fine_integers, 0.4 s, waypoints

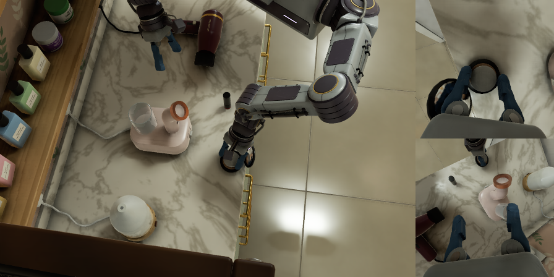R 381 -87 272, 20 45 -87, 90 26 34, 72. L 426 149 33, 44 -1 -90, -2 -100 0, 45. Base. Camera 729 444 1194, -24 -31 -92, -65 75 -8
38070,-8747,27245,-16976,-24162,-7618,7200,42646,14921,3264,30582,-295,7045,4499,0,0,0

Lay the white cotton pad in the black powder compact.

38087,-8778,27265,-16973,-24159,-7623,7200,42798,14951,2743,30562,-306,7078,5503,5,1,-2
